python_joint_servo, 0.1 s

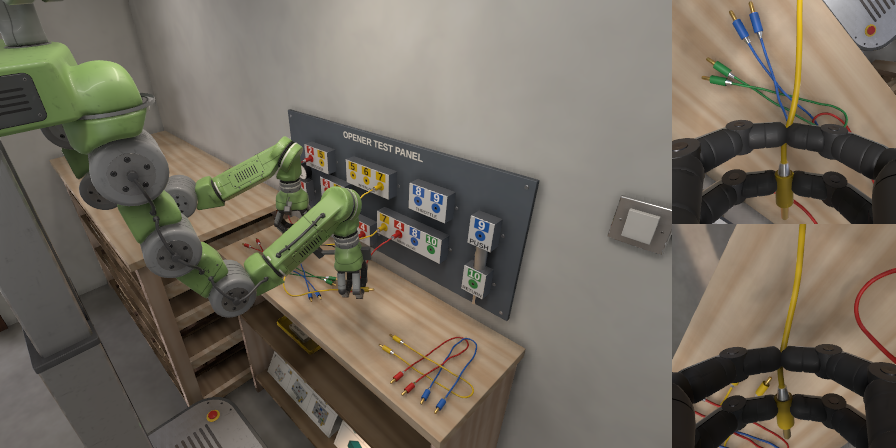R joints 11 8 10 101 109 153 65, 480 -304 115, 4 -11 -99, 81 59 -4, 0, tips 18 -8 130, 18 5 131, -18 11 129, -18 -12 129. L joints -28 5 51 55 122 145 105, 502 -25 164, 1 1 -100, -70 71 0, 0, tips 18 7 131, 18 -5 131, -18 -11 129, -18 12 129. Torso joints 761. Base. Camera -58 -906 805, 54 67 -51, 75 -65 -6
right.servo_j([0.197, 0.145, 0.169, 1.754, 1.902, 2.676, 1.131])
right.gripper.move(0.000)
right.move_thumb(0.018, -0.008, 0.130)
right.move_index(0.018, 0.005, 0.131)
right.move_middle(-0.018, 0.011, 0.129)
right.move_ring(-0.018, -0.012, 0.129)
left.servo_j([-0.493, 0.095, 0.895, 0.959, 2.121, 2.527, 1.831])
left.gripper.move(0.000)
left.move_thumb(0.018, 0.007, 0.131)
left.move_index(0.018, -0.005, 0.131)
left.move_middle(-0.018, -0.011, 0.129)
left.move_ring(-0.018, 0.012, 0.129)
torso.move(0.761)
base.move(0.000, 0.000, 0.000)

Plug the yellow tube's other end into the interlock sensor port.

right.servo_j([0.188, 0.149, 0.358, 1.666, 1.765, 2.789, 0.673])
right.move_thumb(0.019, 0.002, 0.124)
right.move_index(0.018, -0.010, 0.120)
right.move_middle(-0.018, -0.003, 0.122)
right.move_ring(-0.018, 0.002, 0.122)
left.servo_j([-0.480, 0.147, 0.925, 0.879, 2.121, 2.515, 1.641])
left.move_thumb(0.018, -0.003, 0.123)
left.move_index(0.018, 0.011, 0.120)
left.move_middle(-0.018, 0.004, 0.121)
left.move_ring(-0.018, -0.002, 0.121)
